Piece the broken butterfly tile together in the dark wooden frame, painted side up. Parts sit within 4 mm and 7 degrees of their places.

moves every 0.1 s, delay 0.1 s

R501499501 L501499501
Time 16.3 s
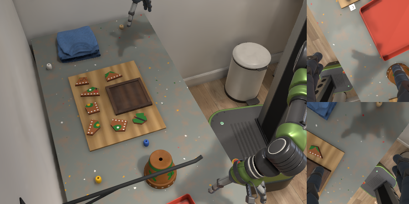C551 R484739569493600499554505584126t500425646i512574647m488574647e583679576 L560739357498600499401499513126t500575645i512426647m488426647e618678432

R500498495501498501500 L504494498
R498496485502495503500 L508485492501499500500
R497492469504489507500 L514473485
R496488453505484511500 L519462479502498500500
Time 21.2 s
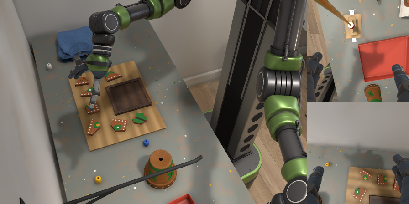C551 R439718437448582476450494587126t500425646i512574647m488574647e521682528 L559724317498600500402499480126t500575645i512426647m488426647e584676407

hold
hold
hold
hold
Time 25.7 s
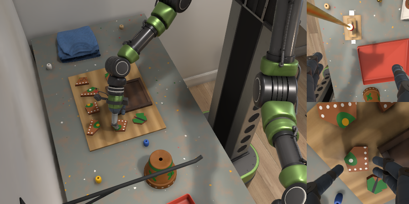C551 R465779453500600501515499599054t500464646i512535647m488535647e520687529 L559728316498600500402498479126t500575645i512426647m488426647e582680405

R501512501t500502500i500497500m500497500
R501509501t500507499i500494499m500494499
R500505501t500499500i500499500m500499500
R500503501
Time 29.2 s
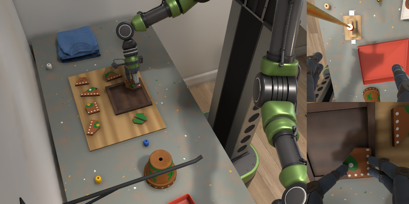C551 R478779506500600500465499594038t500473644i512528647m488528647e546688548 L559727316498600500402498479126t500575645i512426647m488426647e582680405

hold
R500502499501499500500
R500504498
R500505498
R501505499
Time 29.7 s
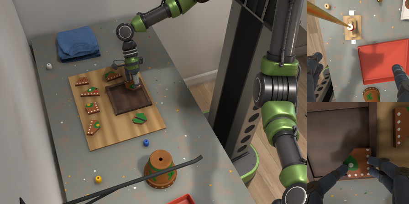C551 R478780505500600501464499593038t500473644i512528647m488527647e546688548 L559727316498600500402498479126t500575645i512426647m488426647e582680405

R501504501500499500500
R502504503
hold
R501502503
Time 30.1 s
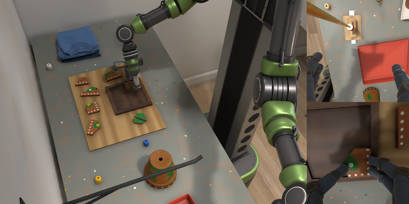C551 R478781505500600502463498593038t500473644i512528647m488527647e545688547 L559727316498600500402498479126t500575645i512426647m488426647e582680405

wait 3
Rt500517495i500486496m500486496
Rt500508498i500493498m500493498
Rt500499500i500501499m500501499
Rt500495501i500503500m500504500
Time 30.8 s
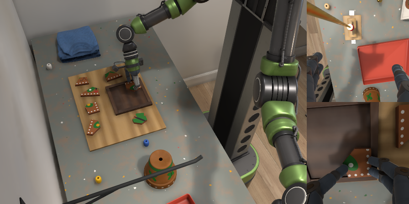C551 R478782505500600502463498593038t500473644i512528647m488527647e545688547 L559727316498600500402498479126t500575645i512426647m488426647e582680405

Rt500494501i500504500
Rt500495501
hold
hold
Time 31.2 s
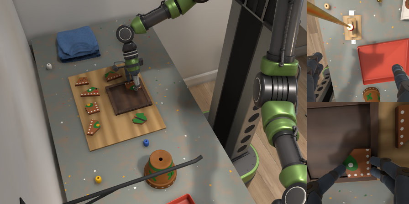C551 R478781505500600502463498593046t500467645i512531647m488531647e545688547 L559727316498600500402498479126t500575645i512426647m488426647e582680405

R501499501
R500496501
R494492500500501500500t500498500i500502500m500503500
R484487499500503500500
R466486496500506500500i500502500
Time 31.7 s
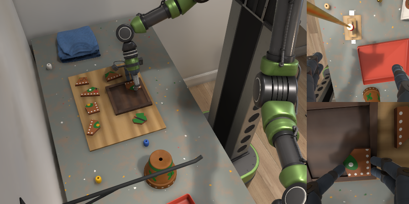C551 R476780505500600502464498593049t500466645i512532647m488533647e544688547 L559727316498600500402498479126t500575645i512426647m488426647e582680405

R447489494500509500500m500501500
R433494492499511500500
R425497491499513500500
R426498491499513500500
